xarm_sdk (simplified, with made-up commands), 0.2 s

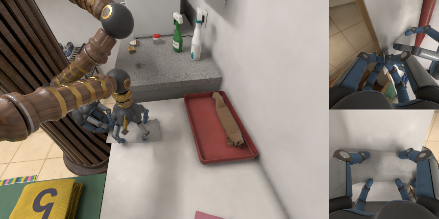R 534 -117 839, -1 0 -100, -94 34 1, 114, tips 0 -66 179, 67 0 178, 0 67 179, -67 0 179. L 408 -129 832, 76 6 -64, 39 74 54, 5, tips 0 14 175, 12 -1 173, 2 -11 173, -11 3 173. Base. Camera 834 -444 1419, -26 62 -74, 94 33 -5
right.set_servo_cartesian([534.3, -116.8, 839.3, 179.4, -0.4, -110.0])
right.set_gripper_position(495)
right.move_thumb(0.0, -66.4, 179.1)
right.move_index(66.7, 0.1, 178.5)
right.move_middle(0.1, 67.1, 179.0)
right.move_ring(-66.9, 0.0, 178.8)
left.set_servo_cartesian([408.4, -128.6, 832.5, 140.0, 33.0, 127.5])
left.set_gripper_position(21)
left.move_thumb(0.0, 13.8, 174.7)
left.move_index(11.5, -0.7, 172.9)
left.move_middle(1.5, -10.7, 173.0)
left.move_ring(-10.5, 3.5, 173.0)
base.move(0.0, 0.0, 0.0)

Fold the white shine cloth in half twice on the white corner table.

right.set_servo_cartesian([534.9, -117.0, 836.7, 179.8, -0.8, -110.0])
right.set_gripper_position(486)
right.move_thumb(0.0, -66.3, 179.2)
right.move_index(66.8, 0.1, 178.3)
right.move_middle(0.0, 65.6, 179.4)
right.move_ring(-68.0, 0.1, 179.1)
left.set_servo_cartesian([406.6, -122.9, 833.8, 140.0, 33.0, 127.6])
left.set_gripper_position(0)
left.move_thumb(0.0, 2.9, 167.6)
left.move_index(-4.5, -0.4, 162.5)
left.move_middle(-0.4, 6.4, 161.8)
left.move_ring(5.4, -0.4, 162.7)
